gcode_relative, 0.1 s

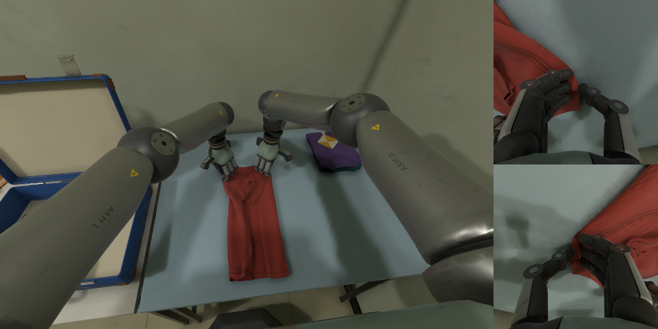R 662 -154 779, -7 6 -100, -71 70 9, 6, tips 0 -11 142, 23 13 145, 0 13 145, -23 13 145. L 662 15 779, -7 -6 -100, 68 72 -10, 9, tips 0 12 143, 23 -14 146, 0 -15 146, -23 -13 146. Base. Head -7 49. Camera 134 -10 1430, 65 -8 -75, -12 -99 0

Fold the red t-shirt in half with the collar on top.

T1 G91 G1 X0.0 Y0.0 Z0.0 A0.0 B0.0 C0.0 S0.7
T2 G91 G1 X0.0 Y0.0 Z0.0 A0.0 B0.0 C0.0 S0.0
T2 M100 (thumb) 0.0 -1.7 -1.1
T2 M100 (index) 0.0 1.3 -0.4
